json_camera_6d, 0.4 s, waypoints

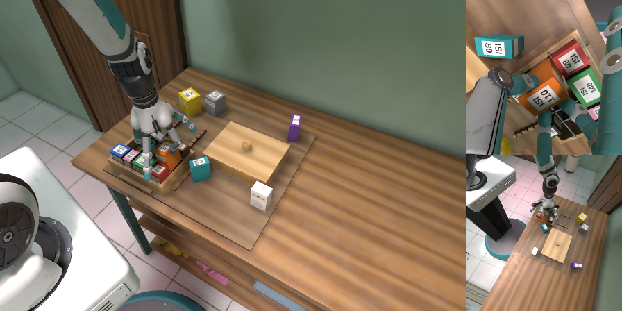R -182 -23 777, 11 67 73, -86 -31 41, 34, tips 0 -25 146, 100 -33 140, 15 21 146, -14 21 146, -89 -29 145. Base. Camera 685, -1 -67 -75
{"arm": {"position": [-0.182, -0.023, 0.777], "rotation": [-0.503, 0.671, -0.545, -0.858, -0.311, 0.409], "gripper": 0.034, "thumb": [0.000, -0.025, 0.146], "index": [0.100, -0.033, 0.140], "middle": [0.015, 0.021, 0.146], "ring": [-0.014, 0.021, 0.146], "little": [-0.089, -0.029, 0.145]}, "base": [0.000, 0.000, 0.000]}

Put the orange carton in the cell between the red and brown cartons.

{"arm": {"position": [-0.171, -0.014, 0.789], "rotation": [-0.505, 0.636, -0.584, -0.863, -0.366, 0.348], "gripper": 0.019, "thumb": [0.000, -0.016, 0.142], "index": [0.101, -0.033, 0.140], "middle": [0.012, 0.014, 0.143], "ring": [-0.012, 0.014, 0.143], "little": [-0.089, -0.029, 0.145]}, "base": [0.000, 0.000, 0.000]}
